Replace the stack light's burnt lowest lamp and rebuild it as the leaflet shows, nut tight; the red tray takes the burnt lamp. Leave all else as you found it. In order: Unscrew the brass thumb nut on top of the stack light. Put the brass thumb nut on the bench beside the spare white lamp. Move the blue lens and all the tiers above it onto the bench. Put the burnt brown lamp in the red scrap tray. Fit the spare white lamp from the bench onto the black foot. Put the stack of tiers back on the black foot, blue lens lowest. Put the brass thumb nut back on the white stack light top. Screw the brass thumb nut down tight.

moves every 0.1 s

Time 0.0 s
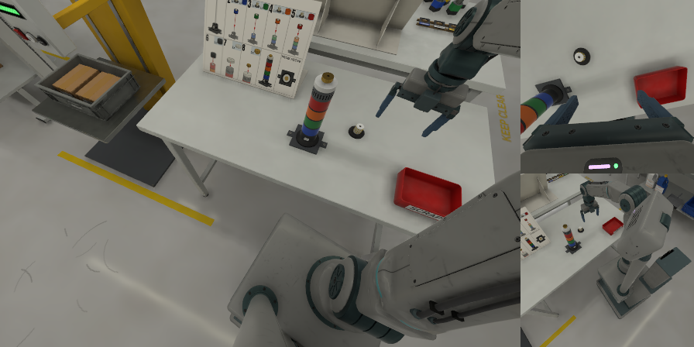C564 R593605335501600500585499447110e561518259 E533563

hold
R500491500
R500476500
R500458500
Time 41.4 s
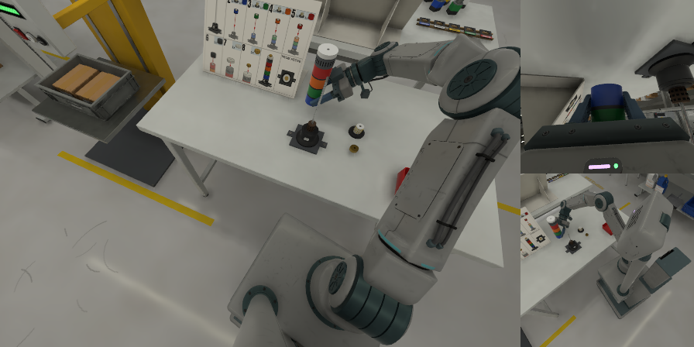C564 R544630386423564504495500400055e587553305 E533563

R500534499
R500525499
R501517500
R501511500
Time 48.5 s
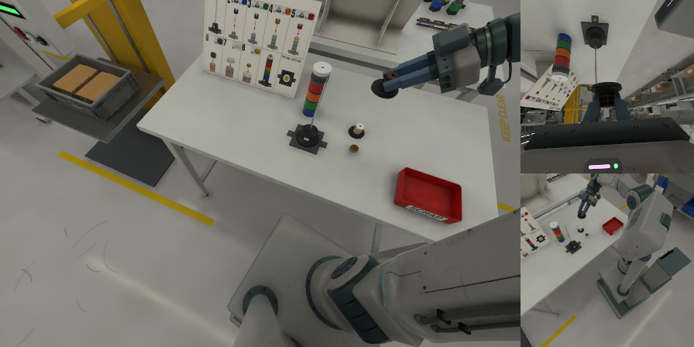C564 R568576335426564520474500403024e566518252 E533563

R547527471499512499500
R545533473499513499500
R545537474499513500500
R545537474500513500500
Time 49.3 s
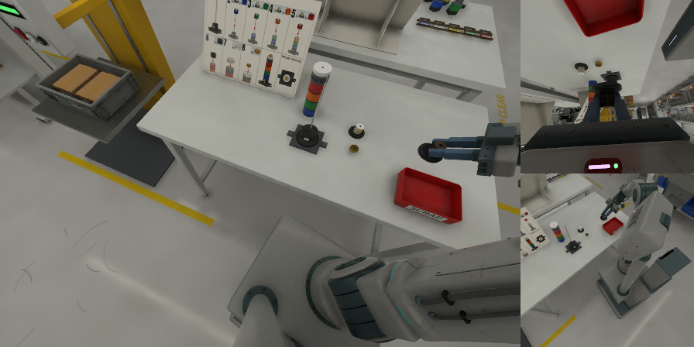C564 R603603315437564544442500418024e577519249 E533563

R545537473499513499500
R543536474500513499500
R540533476500512499500
R534528479500510500500
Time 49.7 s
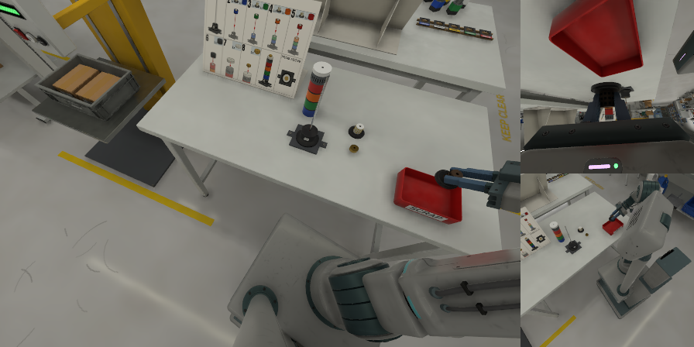C564 R623619304447564556427500431024e590524248 E533563

R525520485499507500500
R516513491499505500500
R507506496
R502502499
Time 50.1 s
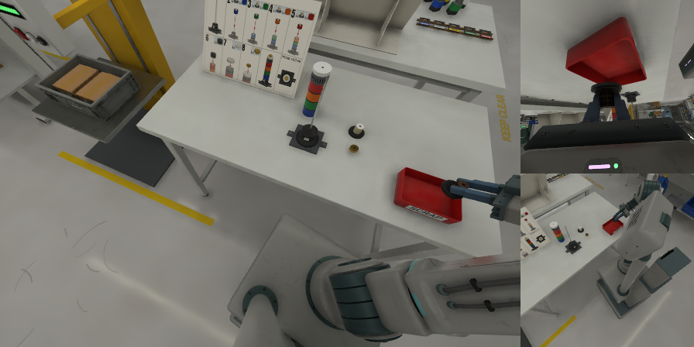C564 R629624300450564559423499436024e596527247 E533563

hold
R500500500
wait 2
R499512501
R497525502
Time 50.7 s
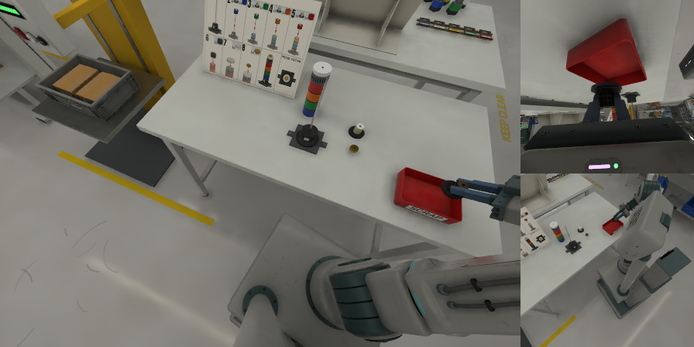C564 R629626300450564558423500436024e597527247 E533563

R497534502
R497534502
R497528502
R498520501
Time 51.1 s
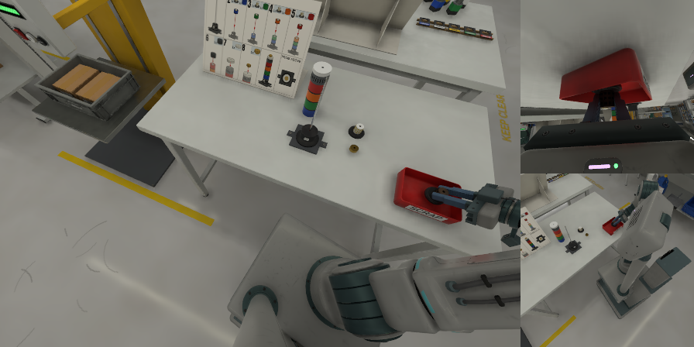C564 R627639301450564559424499436024e605532249 E533563

R499510500
hold
R500500500
hold
R500500500500500500523
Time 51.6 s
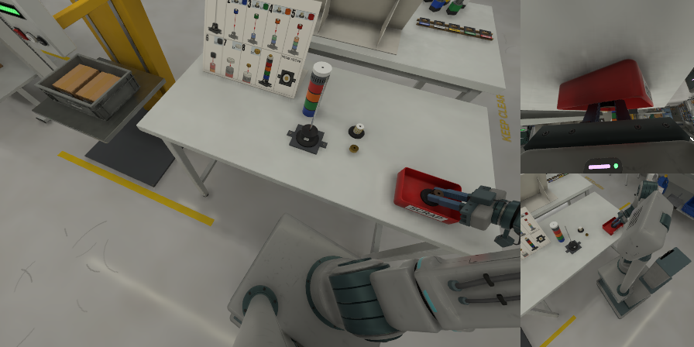C564 R627641301450564559424500436024e606534250 E533563

hold
hold
hold
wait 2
R502485498
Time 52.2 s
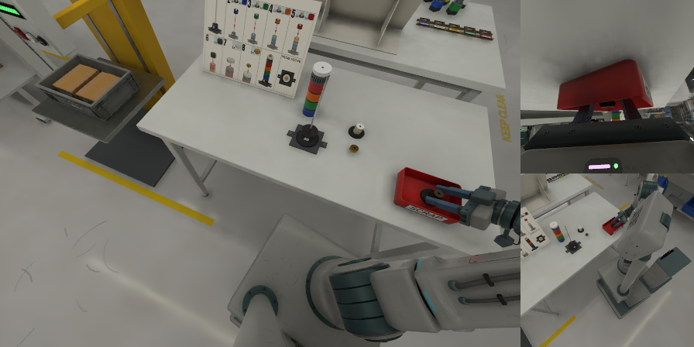C564 R627642301450564559424500436047e606534250 E533563

R503470497
R499462502500497499500
R492465513500493500508
R481476531500489500500
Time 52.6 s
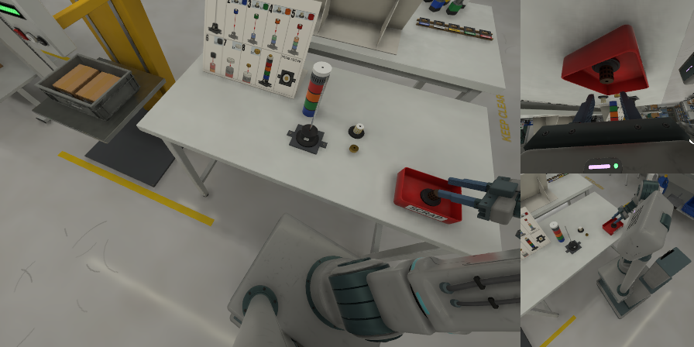C564 R627628303448565556426500432047e598528249 E533563

R473489545500485500500
R467497553500482501500
R466500555500482501500
R465500555501482500500e507511527
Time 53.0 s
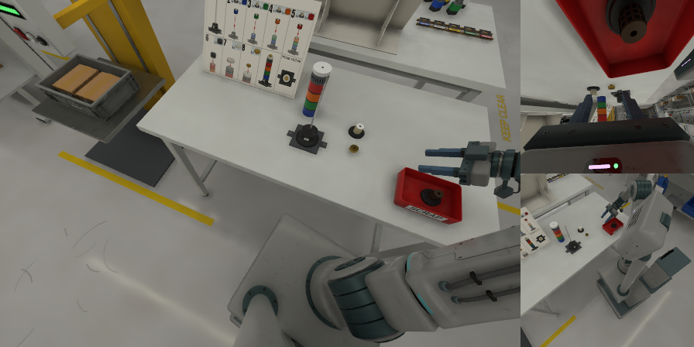C564 R614625323436564542444499417055e598530259 E533563

R465500555501482500500
R466502555500483500500
R466505555500485500500
R469510550501489500500
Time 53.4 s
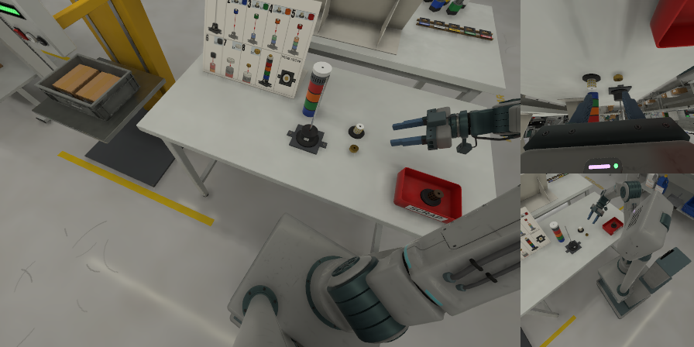C564 R599626346428564525467499406055e600537273 E533563

R475514543501494500500
R483513531500497500500
R489510520
R495505509
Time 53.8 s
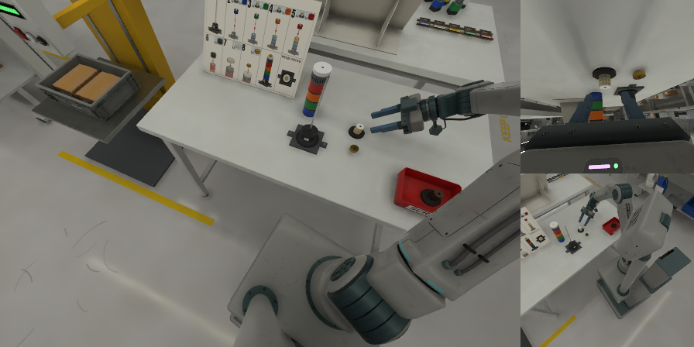C564 R591631359426564520473499404055e601543283 E533563

hold
hold
R501500500
hold
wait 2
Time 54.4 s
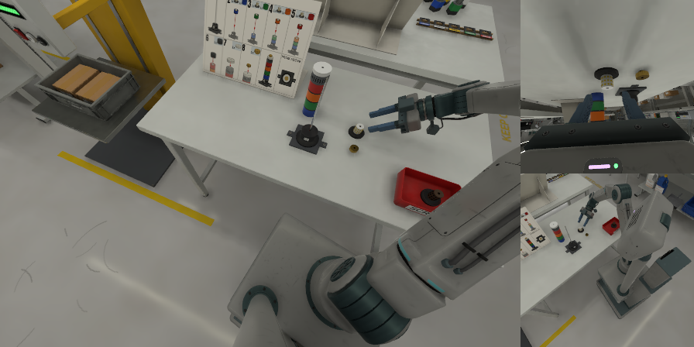C564 R591632360426564521473500404055e601544284 E533563

R495507501
R490515502
R487520503
R488520503
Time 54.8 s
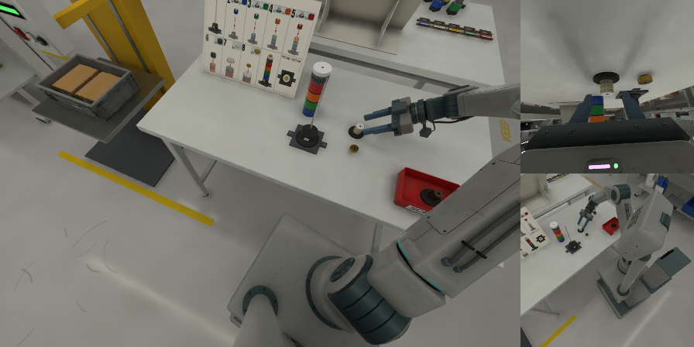C564 R588637361426564521473500404055e602545285 E533563

R490516503
R492512502
R496506501
hold
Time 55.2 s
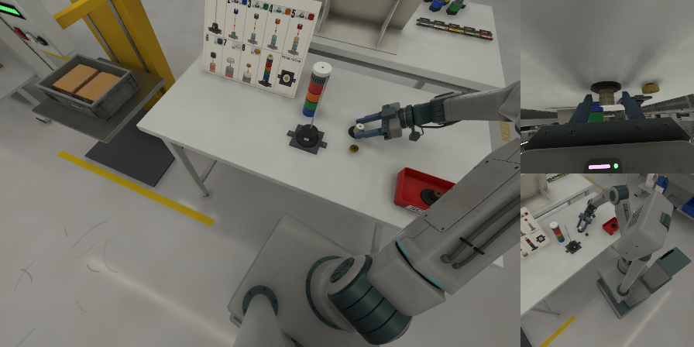C564 R584642362426564521473500404055e602547288 E533563

R500500500
hold
R500500500500500500463
hold
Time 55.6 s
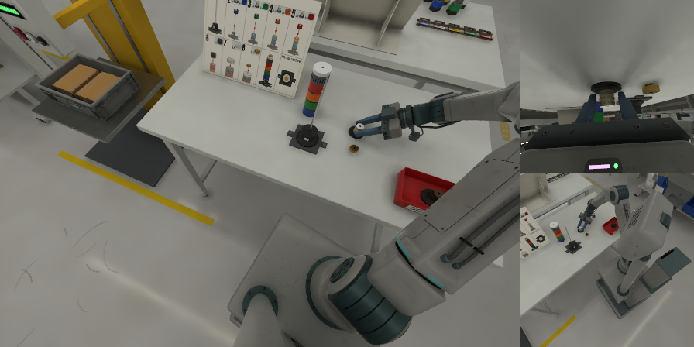C564 R584642362426564521473500404040e602547288 E533563

hold
hold
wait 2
R500486500500500500490
R499470500
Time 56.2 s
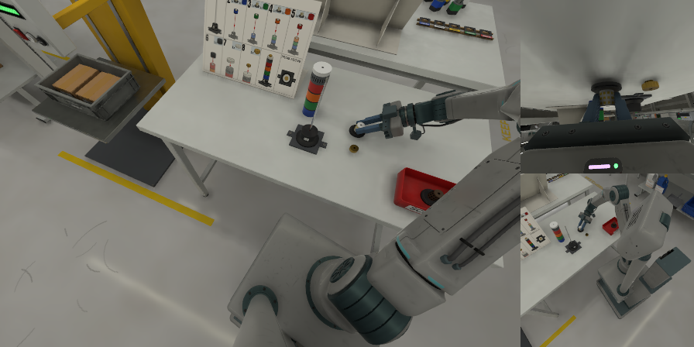C564 R584641362426564521473500404025e602546287 E533563

R497454499501499500500
R494446498500497500500
R491440497500495500500
R488439496500494500500
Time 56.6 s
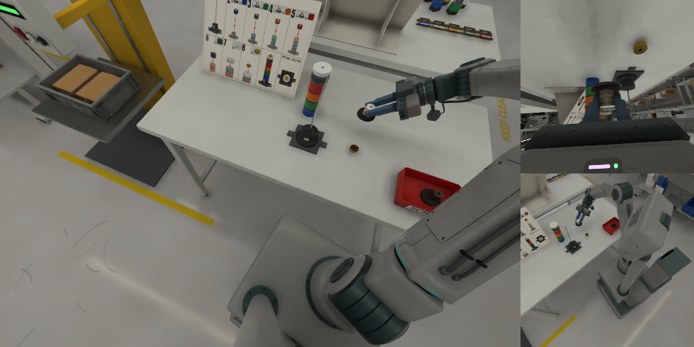C564 R582616361426565518477500403025e594537281 E533563

R486440495500493501500
R486441495500493501500
R484441495500493501500
R479443494500493500500
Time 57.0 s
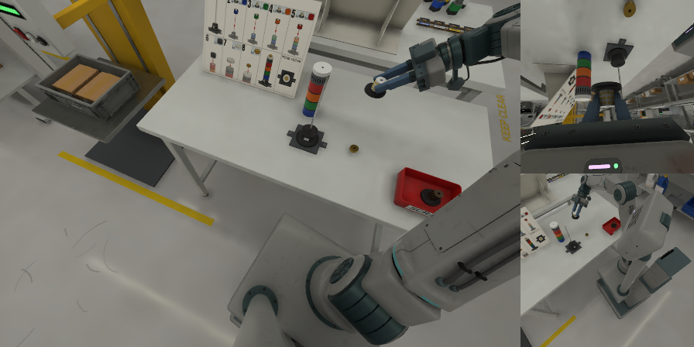C564 R576594359424564511485500401025e586530275 E533563

R469451492500494500500
R459461489500494501500
R455475488500495501500
R458487490
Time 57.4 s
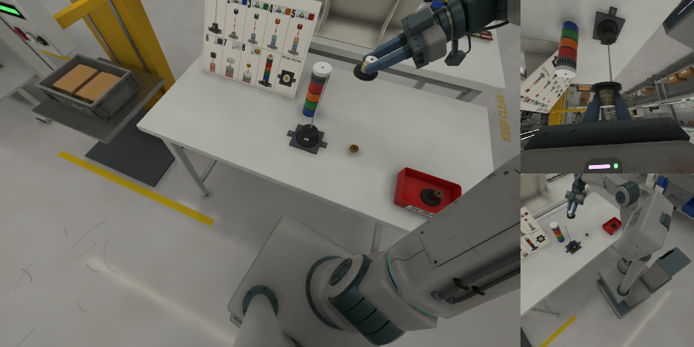C564 R559577354424564505494500400025e577525270 E533563

R468495493
R480499495500499500500
R491500497
R497500499
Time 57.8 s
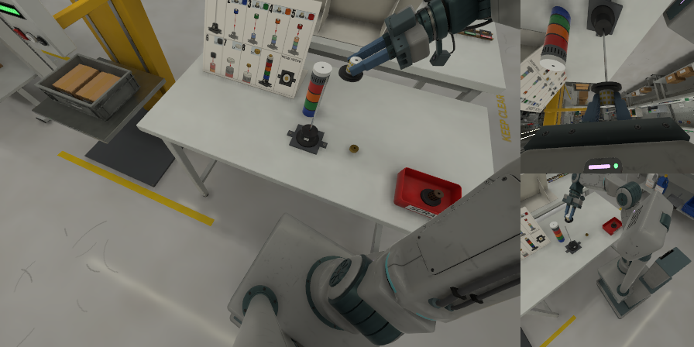C564 R551577352424565504495500400025e573522267 E533563

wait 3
R500500500
hold
hold
R490500501
R479500502
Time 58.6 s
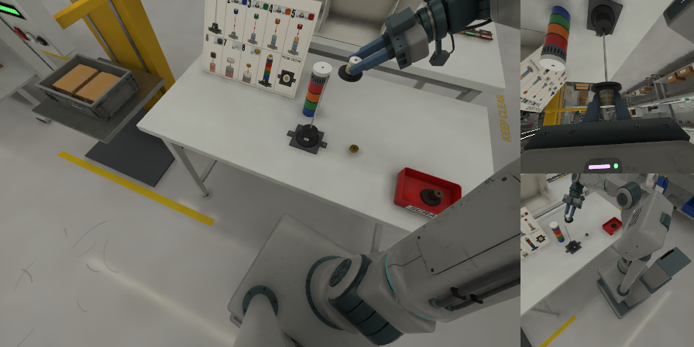C564 R551577352424564504495500400025e572522267 E533563

R473500503
R475500502
R483503502
R490505501
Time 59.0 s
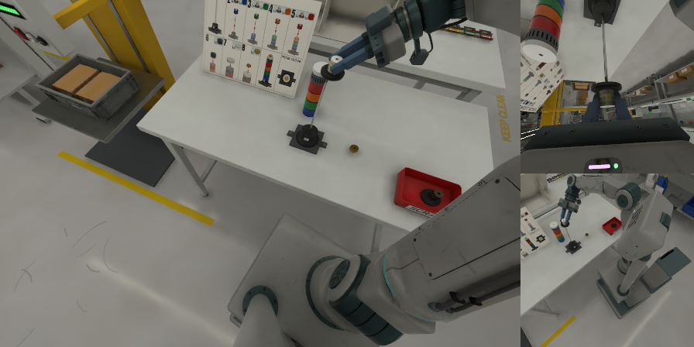C564 R541577353424565504495500400025e569521266 E533563

hold
hold
hold
R501501500
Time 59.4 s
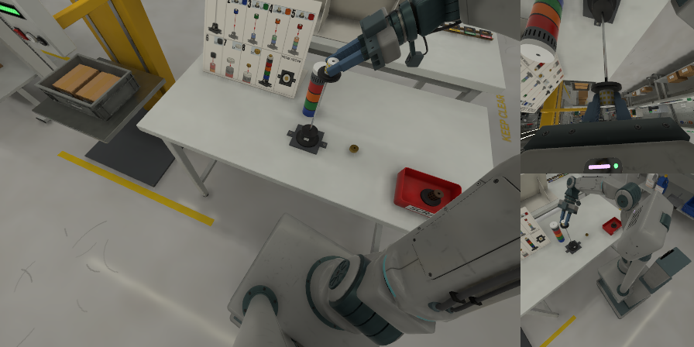C564 R539578353424564504495500400025e569521266 E533563

R500504500
R500506500
R500506500
R500504500
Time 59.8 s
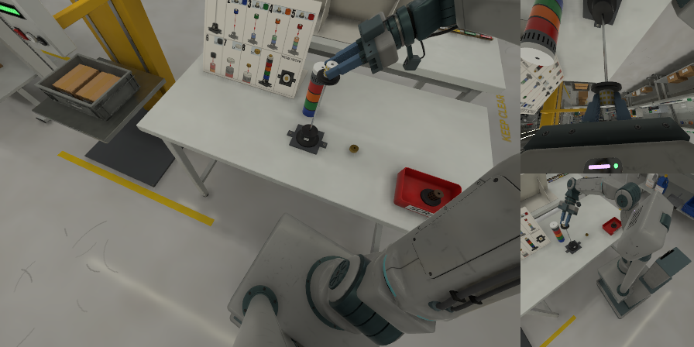C564 R539580353424564504495500400025e569522267 E533563

hold
hold
hold
R501514500
R500531500
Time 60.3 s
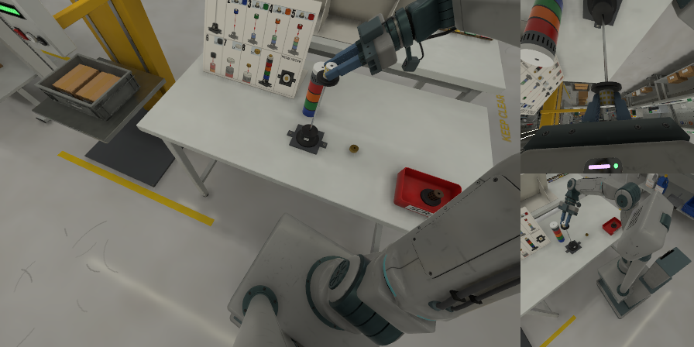C564 R539582354424565504495500400025e570522267 E533563

R500546500
R500553500
R500555500
R500556500e518513519
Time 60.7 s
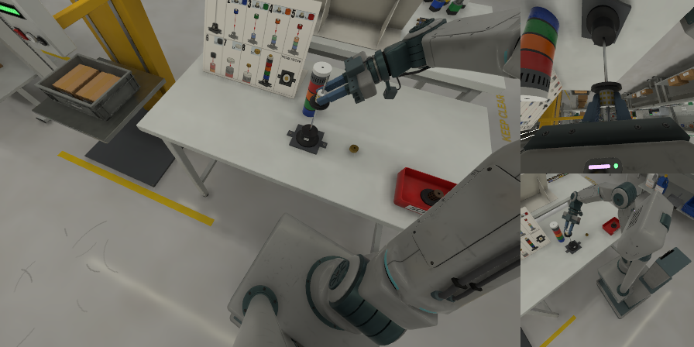C564 R539600353423564504495500400025e574525274 E533563

R500555499
R500551499500501500500
R499540499
R500529500
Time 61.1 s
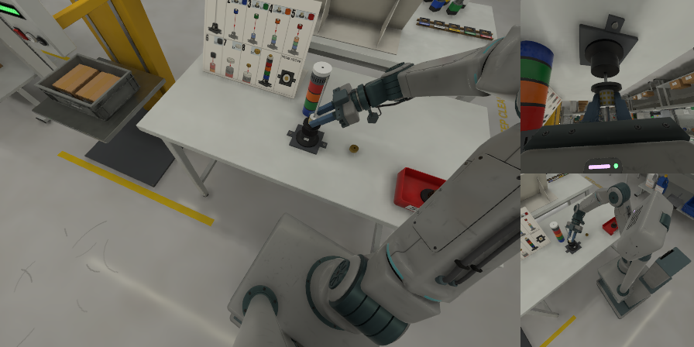C564 R539624353423564504495500400025e581531282 E533563

R500519500
R500513500
hold
hold
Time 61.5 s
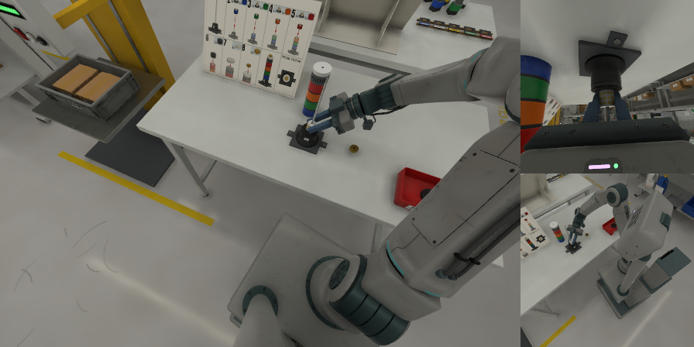C564 R539630353423564504495500400025e583534285 E533563

R500500500
hold
R500500500500500500525
hold
hold
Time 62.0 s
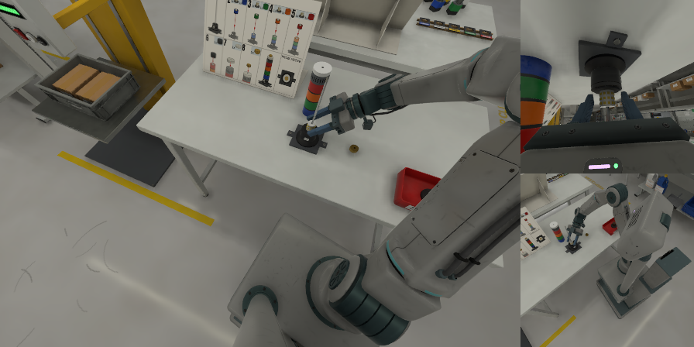C564 R539630353423564504495500400050e583534285 E533563

hold
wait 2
R514499499
R528498499
R539499502
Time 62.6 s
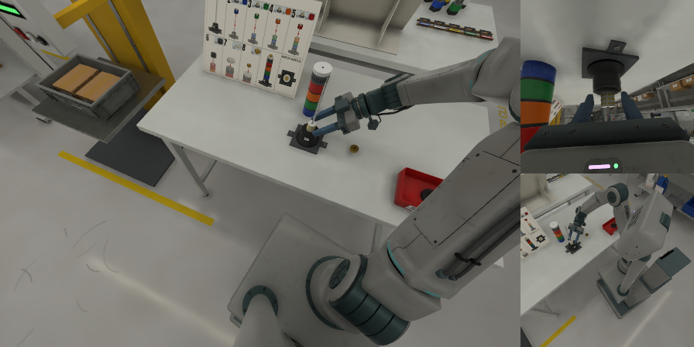C564 R544629353423564505494500400050e584534284 E533563

R539502508500500500530
R532508522
R521514535
R511518545
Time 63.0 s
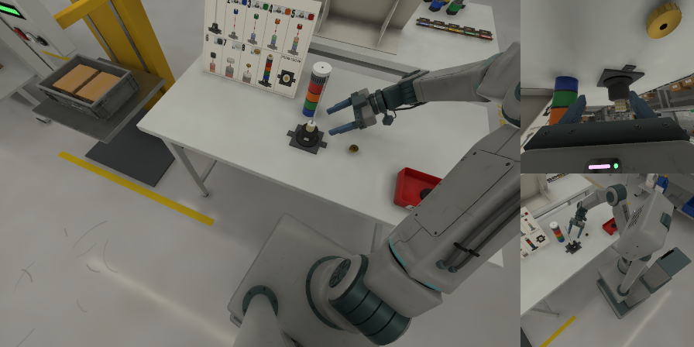C564 R557631359423564505494500400080e590541290 E533563

R506519547
R504518545500500499500
R503516540
R502511530500500500500
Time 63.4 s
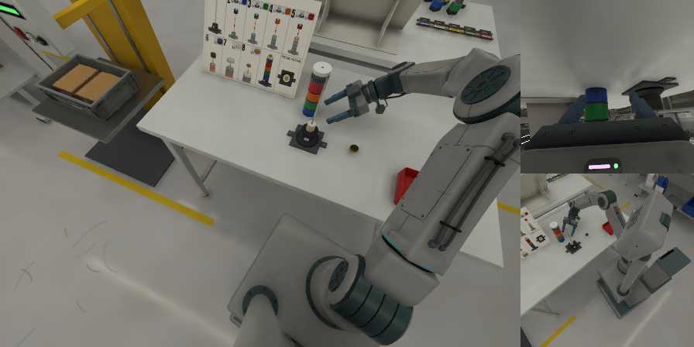C564 R560640380424564504495500400080e592555304 E533563

R501507520
R501503510
hold
R500500500
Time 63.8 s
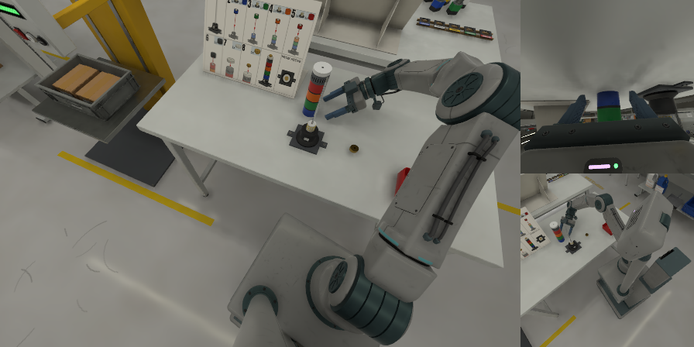C564 R560642385423564504495500400080e592560308 E533563

hold
hold
R489501501
R478502502
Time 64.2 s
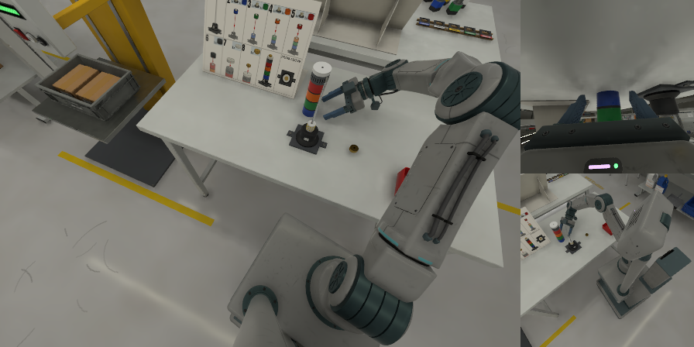C564 R557642386423564504495500400080e592560308 E533563

R470503502
R471503502
R476503502
R483502502
